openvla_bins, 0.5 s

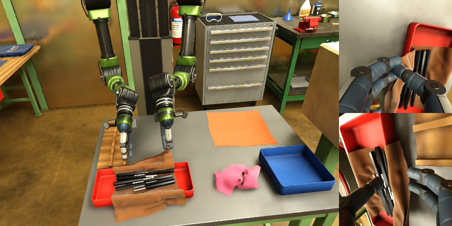R -165 158 947, 4 100 -1, 1 1 100, 35, tips 0 -27 146, 12 26 147, -12 26 147. L -6 122 951, 7 94 33, 15 32 -93, 0, tips 0 3 144, 12 0 146, -12 -1 147. Base. Camera 1560, -4 -84 -54

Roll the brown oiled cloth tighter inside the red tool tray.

130 128 131 116 129 128 71 128 128 128 128 128 128 128 128 128 128 125 127 126 129 127 0 128 128 128 128 128 128 128 128 128 128 128 128
